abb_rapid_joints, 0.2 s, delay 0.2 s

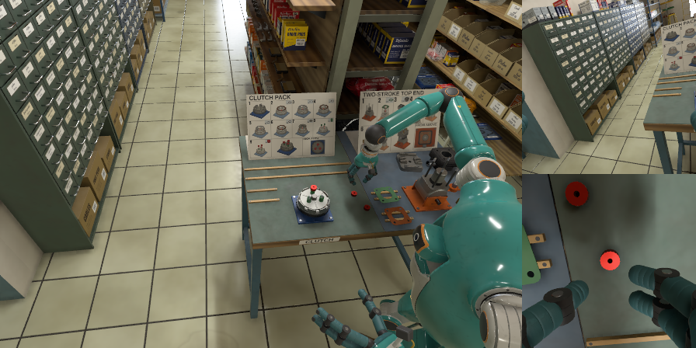R joints 102 94 -100 123 98 -71 22, 364 -339 93, 0 0 -100, 91 42 -1, 31, tips 0 -25 146, 12 24 146, -12 24 147. L joints -6 52 53 137 -76 53 -124, 360 334 337, 81 -58 -7, -56 -75 -36, 126, tips 0 75 145, 12 -74 147, -12 -74 147. Torso joints 477. Base. Camera 445 679 1011, 23 -68 -70, -93 -36 4
T_ROB_R: MoveAbsJ [101.7,94.0,-99.5,123.4,98.0,-71.4,22.3], vmax, fine, tool0;
T_ROB_R: g_MoveTo 31.4;
T_ROB_R: Set_thumb [0.0,-25.0,145.6];
T_ROB_R: Set_index [11.5,23.5,146.3];
T_ROB_R: Set_middle [-11.5,23.5,146.6];
T_ROB_L: MoveAbsJ [-6.3,51.9,53.1,137.4,-76.4,53.2,-124.0], vmax, fine, tool0;
T_ROB_L: g_MoveTo 126.1;
T_ROB_L: Set_thumb [0.0,75.1,145.4];
T_ROB_L: Set_index [11.5,-74.1,146.5];
T_ROB_L: Set_middle [-11.5,-74.1,146.5];
Set_torso [477.0];
Set_base [0.0,0.0,0.0];

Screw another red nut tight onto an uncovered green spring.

T_ROB_R: MoveAbsJ [98.6,92.1,-103.6,123.3,93.5,-65.6,5.5], vmax, fine, tool0;
T_ROB_R: g_MoveTo 31.9;
T_ROB_R: Set_thumb [0.0,-24.9,145.6];
T_ROB_R: Set_index [11.5,23.9,146.4];
T_ROB_R: Set_middle [-11.5,23.9,146.7];
T_ROB_L: MoveAbsJ [-6.3,51.9,53.1,137.4,-76.5,53.2,-124.0], vmax, fine, tool0;
Set_base [0.1,0.2,0.0];
